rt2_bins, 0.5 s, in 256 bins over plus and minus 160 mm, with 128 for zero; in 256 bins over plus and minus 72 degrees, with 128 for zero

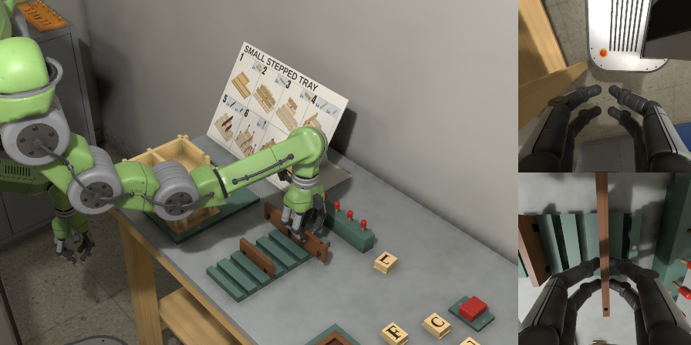R 622 -209 868, 0 1 -100, 96 27 1, 6, tips 19 -11 146, 18 11 147, -18 12 146, -18 -11 146. L 135 194 631, 0 0 -100, -100 0 0, 9, tips 18 13 147, 18 -12 146, -18 -12 147, -18 13 146. Base. Camera 27 -1282 1980, 33 72 -61, 91 -41 0

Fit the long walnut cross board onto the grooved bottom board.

0 111 166 181 128 128 149 255 128 128 128 128 128 128 128 128 128 128 128 128 128 128 128 128 128 128 236 128 128 128 128 128 128 128 128 128 128 128 128 128 128 128
